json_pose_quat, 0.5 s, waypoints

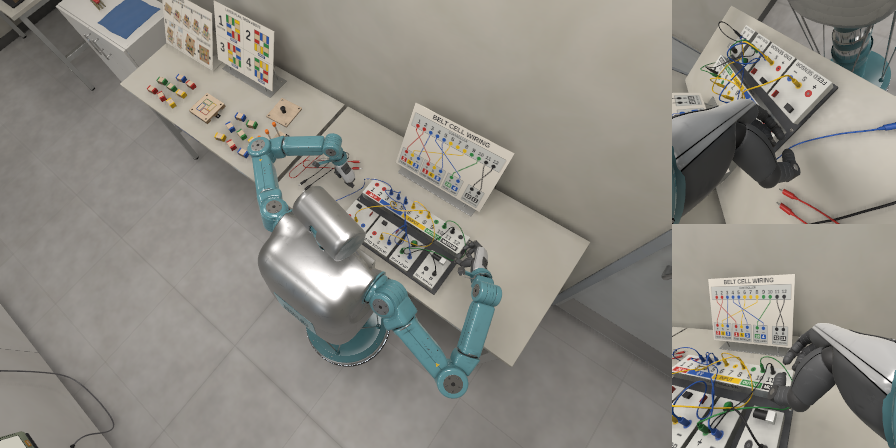R 376 -323 1061, 7 71 -70, 100 -9 0, 9, tips 17 30 106, 18 64 108, 7 44 75. L 402 238 965, 7 37 -93, 5 93 37, 9, tips 18 -30 107, 18 -65 108, 6 -43 74. Base. Camera -136 -397 2387, 23 34 -91, 62 -77 -13
{"right": {"position": [0.376, -0.323, 1.061], "rotation": [0.260, -0.682, -0.622, -0.285], "gripper": 0.009, "thumb": [0.017, 0.030, 0.106], "index": [0.018, 0.064, 0.108], "middle": [0.007, 0.044, 0.075]}, "left": {"position": [0.402, 0.238, 0.965], "rotation": [0.029, 0.032, 0.981, 0.187], "gripper": 0.009, "thumb": [0.018, -0.030, 0.107], "index": [0.018, -0.065, 0.108], "middle": [0.006, -0.043, 0.074]}, "base": [0.000, 0.000, 0.000]}

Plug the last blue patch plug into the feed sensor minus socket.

{"right": {"position": [0.376, -0.323, 1.062]}, "left": {"position": [0.352, 0.277, 0.921], "rotation": [-0.212, 0.162, 0.950, 0.164], "middle": [0.006, -0.043, 0.075]}, "base": [0.000, -0.001, 0.000]}
